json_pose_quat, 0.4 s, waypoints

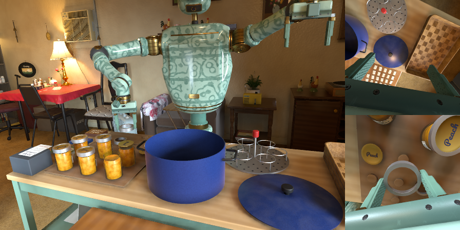R 418 -288 914, 0 0 -100, 27 -96 0, 71. L 523 435 1263, 0 0 -100, 0 100 0, 110. Base. Camera 1428 199 1282, -93 -24 -28, -23 97 -5
{"right": {"position": [0.418, -0.288, 0.914], "rotation": [0.000, -0.990, -0.138, 0.000], "gripper": 0.071}, "left": {"position": [0.523, 0.435, 1.263], "rotation": [0.000, 0.000, -1.000, -0.001], "gripper": 0.110}, "base": [0.000, 0.000, 0.000]}

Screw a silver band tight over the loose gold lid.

{"right": {"position": [0.523, -0.244, 0.924], "rotation": [0.001, -0.970, -0.243, -0.003], "gripper": 0.058}, "left": {"position": [0.522, 0.435, 1.263], "rotation": [0.000, 0.000, -1.000, 0.000]}}
